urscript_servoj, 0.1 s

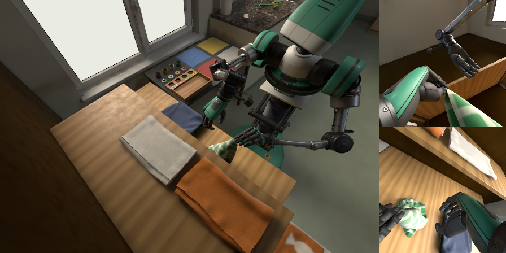R joints 91 19 -51 78 46 -108 55, 610 -94 325, -14 5 -99, 96 -26 -14, 32, tips 15 23 124, 21 70 125, 4 70 125, -12 70 121, -28 72 109. L joints 41 32 -54 102 -106 -40 134, 592 14 291, 92 -40 4, 7 7 -100, 0, tips 14 -50 122, 22 -53 127, 4 -47 126, -12 -47 122, -28 -49 109. Torso joints 224. Base. Camera 994 158 949, -39 -43 -81, -69 72 -6
servoj([1.5897, 0.3258, -0.8986, 1.3596, 0.7951, -1.8888, 0.9536]) # right
rq_move(170) # right
set_thumb([0.015, 0.023, 0.124]) # right
set_index([0.021, 0.070, 0.125]) # right
set_middle([0.004, 0.070, 0.125]) # right
set_ring([-0.012, 0.070, 0.121]) # right
set_little([-0.028, 0.072, 0.109]) # right
servoj([0.7144, 0.5623, -0.9417, 1.7785, -1.8455, -0.6915, 2.3423]) # left
rq_move(255) # left
set_thumb([0.014, -0.050, 0.122]) # left
set_index([0.022, -0.053, 0.127]) # left
set_middle([0.004, -0.047, 0.126]) # left
set_ring([-0.012, -0.047, 0.122]) # left
set_little([-0.028, -0.049, 0.109]) # left
set_torso([0.224])
set_base([0.000, 0.000, 0.0000])

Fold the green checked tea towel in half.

servoj([1.5210, 0.4108, -0.8454, 1.4892, 0.7860, -1.8570, 1.0352]) # right
rq_move(169) # right
set_index([0.020, 0.070, 0.125]) # right
set_middle([0.004, 0.071, 0.125]) # right
set_little([-0.027, 0.072, 0.109]) # right
servoj([0.7449, 0.6088, -0.9502, 1.7983, -1.8626, -0.6367, 2.3265]) # left
set_thumb([0.021, -0.085, 0.097]) # left
set_index([0.018, -0.025, 0.112]) # left
set_middle([0.005, -0.034, 0.118]) # left
set_little([-0.028, -0.050, 0.109]) # left
set_base([0.000, 0.000, -0.0001])
